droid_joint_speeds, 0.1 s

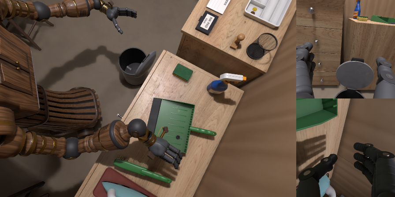R joints 18 16 99 -35 -79 27, 637 -503 920, 48 -75 -46, 58 -12 80, 33, tips 0 -27 145, 23 25 146, 0 25 147, -23 25 147. L joints 13 27 51 124 -66 -22, 612 334 747, 66 -74 -7, -75 -67 1, 126, tips 0 76 145, 23 -74 147, 0 -74 147, -23 -74 147. Torso joints 710. Camera 567 -364 1740, 4 19 -98, 97 -26 -1

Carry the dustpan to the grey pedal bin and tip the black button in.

[0.10, 0.45, -0.02, 1.35, 0.11, -0.91, 0.73, 0.000, 0.000, 0.000, 0.000, 0.000, 0.000, 0.000, 0.000, 0.000, 0.000, 0.000, 0.000, 0.00, 0.00, 0.00, 0.00, 0.00, 0.00, 0.00, 0.000, 0.000, 0.000, 0.000, 0.000, 0.000, 0.000, 0.000, 0.000, 0.000, 0.000, 0.000, 0.000]
